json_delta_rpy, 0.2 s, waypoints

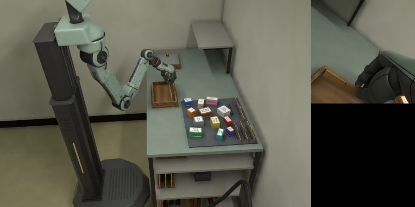R 484 308 113, 5 -1 -100, 100 -1 5, 0, tips 19 47 148, 31 64 150, 8 65 149, -14 52 68. Base. Camera 359 -1313 1178, 1 79 -61, 100 -5 -5

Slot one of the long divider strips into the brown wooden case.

{"arm": {"position": {"x": -25.1, "y": 13.3, "z": -11.1}, "rotation": {"roll": 0.0, "pitch": 0.4, "yaw": 0.1}, "thumb": {"thumb_x": 2.2, "thumb_y": 14.5, "thumb_z": -4.9}, "index": {"index_x": -2.0, "index_y": -8.0, "index_z": -3.0}, "middle": {"middle_x": -0.5, "middle_y": -5.3, "middle_z": -2.2}, "ring": {"ring_x": 0.0, "ring_y": 0.1, "ring_z": 0.0}}}
